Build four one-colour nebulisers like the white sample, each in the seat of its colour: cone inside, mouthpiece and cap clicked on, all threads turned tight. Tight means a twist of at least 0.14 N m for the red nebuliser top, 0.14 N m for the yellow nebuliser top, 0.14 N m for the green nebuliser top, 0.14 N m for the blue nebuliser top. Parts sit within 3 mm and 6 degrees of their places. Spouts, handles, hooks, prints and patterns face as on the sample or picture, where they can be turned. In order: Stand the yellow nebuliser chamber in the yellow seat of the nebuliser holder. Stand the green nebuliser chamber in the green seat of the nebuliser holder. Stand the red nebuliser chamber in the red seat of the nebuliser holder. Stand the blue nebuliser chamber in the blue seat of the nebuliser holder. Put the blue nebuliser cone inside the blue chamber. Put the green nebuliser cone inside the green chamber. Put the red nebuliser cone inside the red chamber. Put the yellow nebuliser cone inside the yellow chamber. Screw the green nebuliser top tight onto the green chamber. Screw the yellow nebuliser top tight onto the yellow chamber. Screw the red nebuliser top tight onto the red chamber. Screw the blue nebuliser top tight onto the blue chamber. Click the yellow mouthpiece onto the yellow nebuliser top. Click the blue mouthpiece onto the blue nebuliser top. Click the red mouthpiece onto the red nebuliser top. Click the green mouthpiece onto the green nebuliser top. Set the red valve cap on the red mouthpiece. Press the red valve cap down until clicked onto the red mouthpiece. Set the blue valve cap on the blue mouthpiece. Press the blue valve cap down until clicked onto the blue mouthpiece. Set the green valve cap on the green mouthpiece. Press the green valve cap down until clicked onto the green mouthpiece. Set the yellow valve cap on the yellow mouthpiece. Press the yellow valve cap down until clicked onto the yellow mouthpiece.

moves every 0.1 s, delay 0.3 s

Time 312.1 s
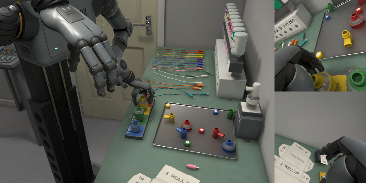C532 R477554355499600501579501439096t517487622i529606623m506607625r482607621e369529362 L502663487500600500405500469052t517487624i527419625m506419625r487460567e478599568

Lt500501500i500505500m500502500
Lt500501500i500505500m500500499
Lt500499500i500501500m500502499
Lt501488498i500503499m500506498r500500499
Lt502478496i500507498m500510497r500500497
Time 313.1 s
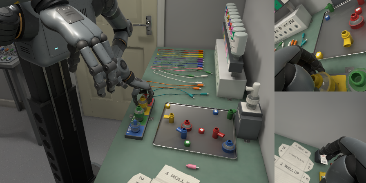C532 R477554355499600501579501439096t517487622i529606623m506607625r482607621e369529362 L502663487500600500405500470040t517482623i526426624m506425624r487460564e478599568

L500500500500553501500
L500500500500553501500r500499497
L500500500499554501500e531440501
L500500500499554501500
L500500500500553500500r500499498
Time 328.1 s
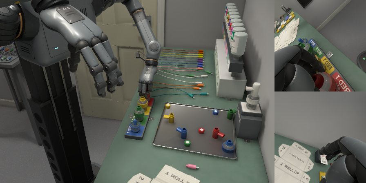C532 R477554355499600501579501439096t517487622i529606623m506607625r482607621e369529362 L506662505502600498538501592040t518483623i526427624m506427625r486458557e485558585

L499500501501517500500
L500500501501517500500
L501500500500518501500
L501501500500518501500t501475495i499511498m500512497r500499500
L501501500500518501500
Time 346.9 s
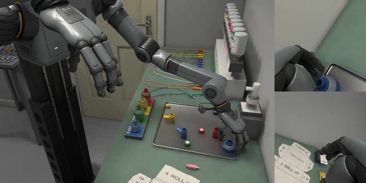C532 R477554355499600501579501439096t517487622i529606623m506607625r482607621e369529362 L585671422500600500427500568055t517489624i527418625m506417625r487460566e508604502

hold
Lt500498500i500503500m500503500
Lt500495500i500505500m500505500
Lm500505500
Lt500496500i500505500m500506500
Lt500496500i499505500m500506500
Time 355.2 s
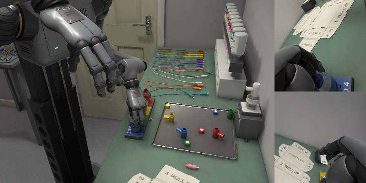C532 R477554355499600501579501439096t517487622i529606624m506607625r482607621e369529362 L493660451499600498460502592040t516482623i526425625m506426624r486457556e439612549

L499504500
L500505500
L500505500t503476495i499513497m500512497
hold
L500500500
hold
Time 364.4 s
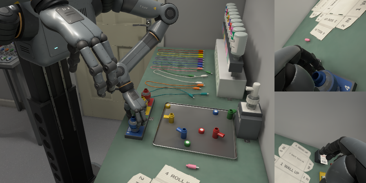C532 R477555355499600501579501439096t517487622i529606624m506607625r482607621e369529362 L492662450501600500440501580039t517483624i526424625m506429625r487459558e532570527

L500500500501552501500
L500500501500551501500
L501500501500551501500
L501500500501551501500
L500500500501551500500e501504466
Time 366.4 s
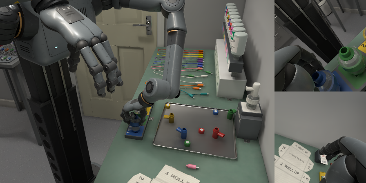C532 R477555355499600501579501439096t517487622i529606623m506607625r482607621e368529362 L492662450500600499592499461039t517483623i526424625m506429624r486457556e534555496

L500497500500469500500t501501500i500498500m500498500
L499498500500456500500t501504500i500495500m500494500r500500501
L499498501500449500500m500493500r500501505
L499498501500447500500t500502500i500499500m500494500
L499498501499447500500r500501505
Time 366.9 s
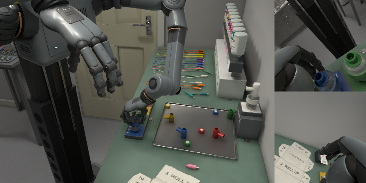C532 R477555355499600501579501439096t517487622i529606623m506607625r482607621e368529362 L492661450500600499599500490044t516485623i526422625m506427624r486457556e535554504

L499498500499447500500i500501500r500501505
L499498499500447500500r500501505
L499498499500448500500r500501504e499499510
L499498499499448500500
L500499501500448499500e495527515
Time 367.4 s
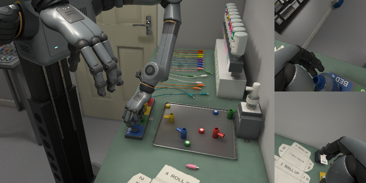C532 R477554355499600501579501439096t517487622i529606623m506607625r482607621e368529362 L492660450501600499564500577052t517488623i527419625m506419624r487459563e535551524

L500499501500448499500
L499500502500447499500e493541497
L499500501500447499500e491544486
L499500499500448499500
L499501499500448499500e483549481
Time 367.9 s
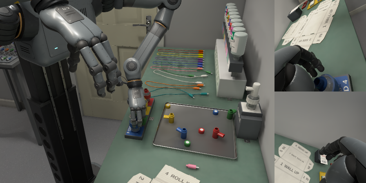C532 R477554355499600501579501439096t517487622i529606623m506607625r482607621e369529362 L492660450500600500462500592052t517488623i527419625m506419624r487460566e533564529

L499501500500449499500
L498504500500460499500e480538485
L498509500501474500500e485525489
L499507500500487500500
hold
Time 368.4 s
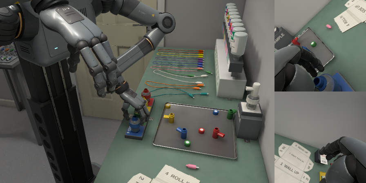C532 R477555355499600501579501439096t517487622i529606623m506607625r482607621e369529362 L493660450500600499404500529052t517488623i527419625m506419624r487460567e526584522

hold
hold
Lt500497500i500502500m500502500
Lt500495500i500505500m500505500
L500500499t500495500
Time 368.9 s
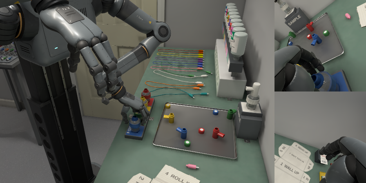C532 R477554355499600501579501439096t517487622i529606623m506607625r482607621e369529362 L492662450500600499400500504052t517488623i527419625m506419624r487460567e522591519

Lt500495500i500505500m500505500
L500500500t500501500i500505500m500505500
Lt500498500i500501500m500501500
Lt501488499i500504500m500504499r500500498
Lt502478496i499508499m500507498r500500497
L500500500500502500500t502476495i499511498m500510497
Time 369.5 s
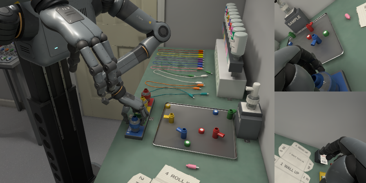C532 R477554355499600501579501439096t517487622i529606623m506607625r482607621e369529362 L492662450500600499400500504043t517485624i526425625m506425625r487460567e522591519

L500500500500519499500r500500497
L500501500500539499500t502477494i499514497m500513496r500500497e520467508
L501501500500549500500
L501500500500551500500r500500497e520454516
L500500500500552500500
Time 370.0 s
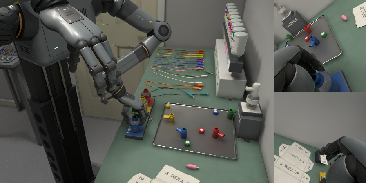C532 R476554355500600501579501439096t517487622i529606623m506607625r482607621e369529362 L492662450501600499403501524040t517481623i526424625m506425624r487460563e526584521

L500500500500552501500e512455512
L500500500500552501500t502476495r500499498
L501500500500552500500e504470511
L501500500500551500500
L501500500500551501500m500511497r500499498
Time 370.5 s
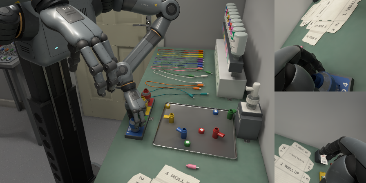C532 R477554355499600501579501439096t517487622i529606624m506607625r482607621e369529362 L492662450501600499456501590040t517482623i526425625m506426624r487460559e533565527

L500500500500551501500
L501500499500551501500
L501500499500552501500e502503474
L500500499501552500500
L500500500501551500500
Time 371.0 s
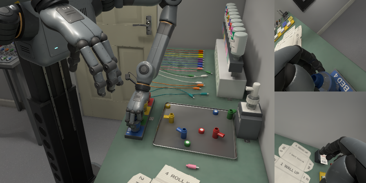C532 R477554355499600501579501439096t517487622i529606624m506607625r482607621e369529362 L492663450501600499549501587040t517482623i526425625m506426624r487458557e535553526

L500501499500551500500
L500501499500552500500
L500500499501549500500
L500500499501531500500
L500500499501512500500
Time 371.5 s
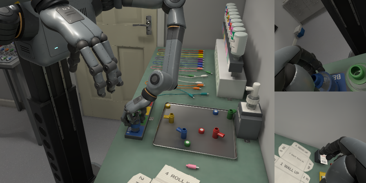C532 R477554355499600501579501439096t517487622i529606623m506607625r482607621e369529362 L492663450500600498600500499040t517482623i526425625m506426624r487458556e535554503

hold
hold
L500500500500498500500t500480496i499510498m500509498r500499500
L500499500500495500500t500492499i500504499m500503499
L500498500500489500500t500501500i500499500m500499500r500501500
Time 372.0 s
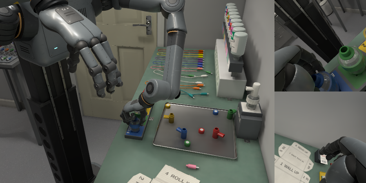C532 R476554355499600501579501439096t517487622i529606623m506607625r482607621e369529362 L492663450500600499592500462040t518482623i526425625m506426624r487458556e534555495

L500496500500482500500t501501500i500499500r500501500
L499497501499469500500t501502500i500498500m500499500
L499498501499456500500t501502500i500498500m500498500
L500498501500450500500t501504500i500495500m500495500r500500501
L500498501500449500500t500503500i500497500m500495500r500501505
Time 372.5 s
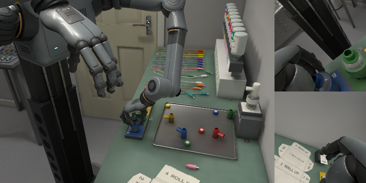C532 R477555355499600501579501439096t517487622i529606623m506607625r482607621e369529362 L492662449500600499599500484044t517484624i526423625m506424625r487458556e535554504

L499498501499449500500t499502500r500500506
L499498500499451500500t499500500r500500506
L500503500500463500500r500501505
L500507500500476500500r500501504
L499505500499488500500r500501503
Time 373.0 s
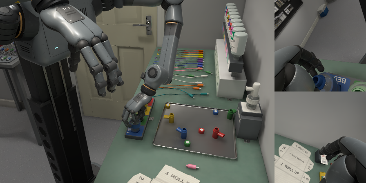C532 R477554355499600501579501439096t517487622i529606624m506607625r482607621e369529362 L492661450501600499572500569052t517488624i527419625m506419625r487459561e535552524

L500502500499496500500
hold
hold
Lt500497500i500503500m500503500
Lt500495500i500505500m500505500
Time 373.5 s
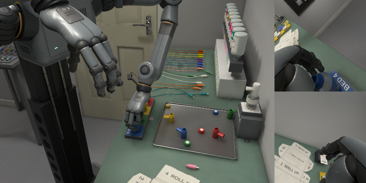C532 R477554355499600501579501439096t517487622i529606623m506607625r482607621e369529362 L492663450501600499547501589052t517488624i527419625m506419625r487460566e535553526

Lt500495500m500505500
Lt500496500i500505500m500505500
Lt500501500i500505500m500505500
Lt500497500i500501500m500502500
Lt501487498i500504499m500505498r500500498
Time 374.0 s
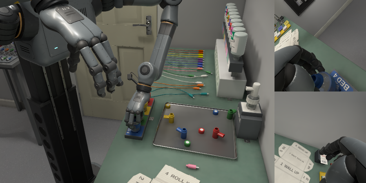C532 R477554355499600501579501439096t517487622i529606624m506607625r482607621e369529362 L492663450501600499547501588043t517484624i526424625m506424625r487460566e535554526

Lt502477495i499508498m500508497r500500497
L500500501500502500500t502475495i499510498m500510497
L500500501500514500500t502476495i499512498m500512497r500500497
L500500500500526500500i499513498r500500497
L500500500501528500500
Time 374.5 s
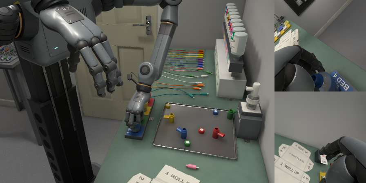C532 R477554355499600501579501439096t517487622i529606623m506607625r482607621e369529362 L492663450501600499548501588040t517482623i526425624m506425624r487460564e535554526

L500500500501526500500t500477495r500500497
L500500501500526500500
L500500501500524500500
L500500501500518500500r500499498
L500500500500491500500
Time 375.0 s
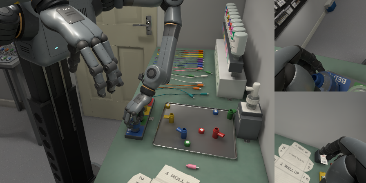C532 R477555355499600501579501439096t517487622i529606623m506607625r482607621e369529362 L492663450501600499583500555039t520482624i526425625m506426624r487460560e536555521

Lt495477495r500499498
hold
hold
Lt500477494i499511498m500513496r500498499
Lt500488498i500505499m500507498r500499500
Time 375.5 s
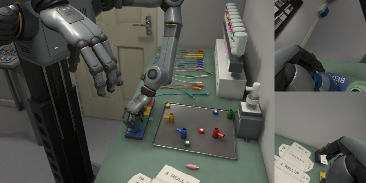C532 R476554355500600501579501439096t517487622i529606623m506607625r482607621e369529362 L492663450501600499583500555039t517482624i526426625m506425625r487459557e536555521

L501499500t500499500i500499500m500500501r500501500
Lt500501500m500499500r500501501
L500499500t500502500i500499500m500499500
L500498500t500502500i500498500m500498499
L500497500t500502500i500497500m500497500
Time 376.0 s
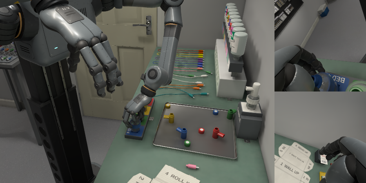C532 R477554355499600501579501439096t517487622i529606623m506607625r482607621e369529362 L492662450501600499583500555042t517483624i526425625m506424625r487459557e536554521

L500490500500501500500t500506500i501493500m500494500r500501503
L500479500t500505500r500501505
L509472503499502501500t500503500i500496500m500497500r500501506
L523472509499503502500r500500506
L536480514499503502500r500500504
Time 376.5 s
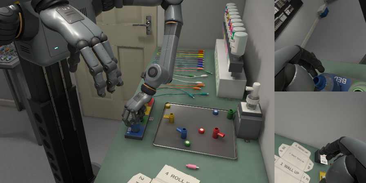C532 R477554355499600501579501439096t517487622i529606623m506607625r482607621e369529362 L493658450501600499584500554053t517488624i527419625m506418625r487459560e536550522

L544494516500503502500r500500503
L547507517500503502500
L548513517500502502500
L546517516500502501500
L544520516499503501500
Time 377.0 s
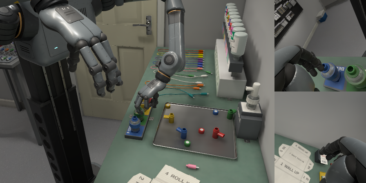C532 R476554355500600501579501439096t517487622i529606623m506607625r482607621e369529362 L509650457498600497587504550055t517489624i527417625m506417625r487460566e534545532

L538520514499503501500
L528517510
L517512506500501500500
L506505502
hold
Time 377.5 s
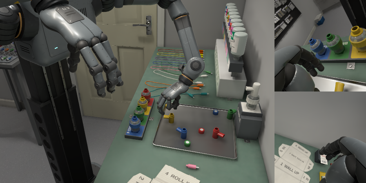C532 R477554355499600501579501439096t517487622i529606623m506607625r482607621e369529362 L533660466494600496589507546055t517489624i527417625m506417625r487460567e533554533

hold
hold
L500507501t500494500i499506500m500506500
L500513501t500489500i499511500m500512500
L499513501t500488500i499512500m500513500
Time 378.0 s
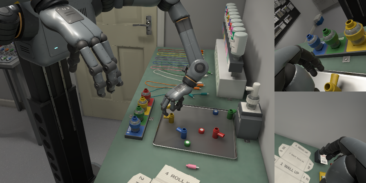C532 R476554355499600501579501439096t517487622i529606623m506607625r482607621e369529362 L534661467494600496589507545055t517489624i527417625m506417625r487460567e533555533

L500508500t500490500i499507500m500506500
L499504500t500497500i499505500m500505500
Lt500497500
Lt500498499i500503499m500504499
Lt500489498i500506499m500506498r500500498
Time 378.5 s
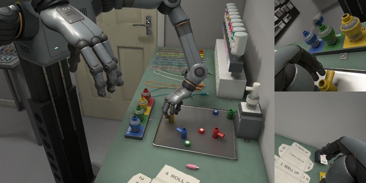C532 R477554355499600501579501439096t517487622i529606624m506607625r482607621e369529362 L534667467494600496589507545030t517476624i526430625m506430625r487460567e533559531

Lt500496500i500503500m500503500r500500501
Lt500497500i500503500m500504500r500500501
Lt500499501i500503501m500504501r500500501
Lt500497500i500504500m500505500
Lt500497500i500504500m500505500
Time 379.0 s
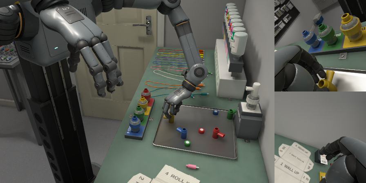C532 R477554355499600501579501439096t517487622i529606623m506607625r482607621e369529362 L534667467494600496589507545018t517470623i525435624m506436624r487460566e533559531

Li499506500m500505500
Lt500501500m500500499
Lt500492498i500503499m500504498r500500499
Lt502479493i499507496m500509495r500500497
Lt503475491i499508496m500511495
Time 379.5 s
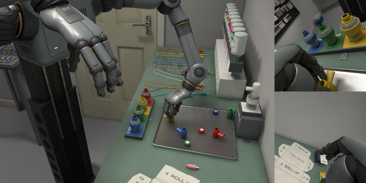C532 R477554355499600501579501439096t517487622i529606623m506607625r482607621e369529362 L534667467494600496589507545012t517470624i525440625m506441625r487460567e533559531

L500500500t503477492r500500497
L500498500i499510496m500513494r500500497
L500494501r500500497
L497484502r500500497
L492474505501499500500e500477511
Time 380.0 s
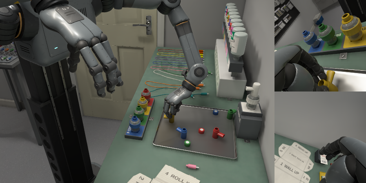C532 R477554355499600501579501439096t517487622i529606623m506607625r482607621e369529362 L534666467494600496589507545010t517467623i525440624m506440625r487460563e533559531

L481467512r500500497
L470465519
L463469524t503478492i499511496m500514493r500499498
L460474527t503475490i499513495
L458478528t504472488i499515495m500514493r500499499
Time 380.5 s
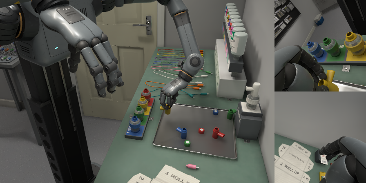C532 R477555355499600501579501439096t517487622i529606623m506607625r482607621e369529362 L526652472495600496589506546009t517466623i525440624m506442624r487460559e531546541

L459483527t504471487i499515494m500515492r500499499
L467493521500500501500r500499499
L477502514r500499499
L489504507
L497502502
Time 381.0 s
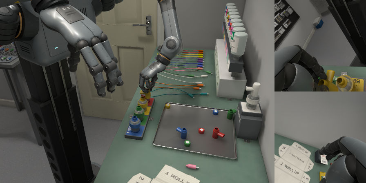C532 R477554355499600501579501439096t517487622i529606623m506607625r482607621e369529362 L506642484495600496588506546008t517466623i525440624m506442624r487458557e522537555

hold
hold
L500500501499499500500
L501502502496499501500
L501504502493499501500
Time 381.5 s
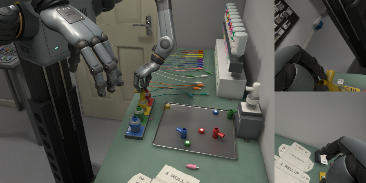C532 R477554355499600501579501439096t517487622i529606624m506607625r482607621e369529362 L502643487494600496588507546008t517466623i525440624m506442624r486457556e520537558

L501505502494499500500
L500505501
L500505500
L500506499
hold
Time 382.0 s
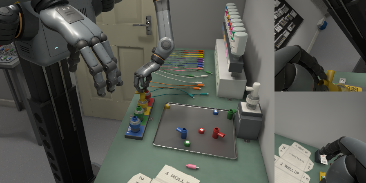C532 R477554355499600501579501439096t517487622i529606623m506607625r482607621e369529362 L502645487494599488588511547008t517466623i525440624m506442624r486457556e519537560

L500500500
hold
hold
hold
hold
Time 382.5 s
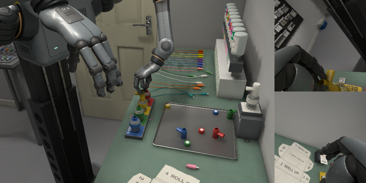C532 R477555355499600501579501439096t517487622i529606623m506607625r482607621e369529362 L502646487494599488588511547008t517466623i525440624m506442624r486457556e519538560

hold
L500502500
L500505500
L500507501
L501509501
L501510501
L501511501
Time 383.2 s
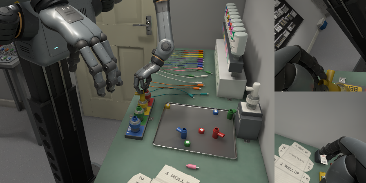C532 R476554355500600501579501439096t517487622i529606623m506607625r482607621e369529362 L502647487494599488588511547008t517466623i525440624m506442624r486457556e519538559

L501512501
L501510501
hold
L501511501
L501511501
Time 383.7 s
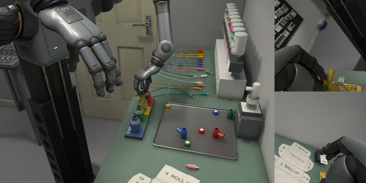C532 R476554355500600501579501439096t517487622i529606623m506607625r482607621e368529362 L502648487494599488588511547008t517466623i525440624m506442623r486457556e520539559

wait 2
L501507501t502485495i499508497m500507497
L500503500t500501500i500501500m500501500
L500501500i500499500m500499500
L500500500t500501500i500498500m500498500
L500498500t500501500i500498500m500498500
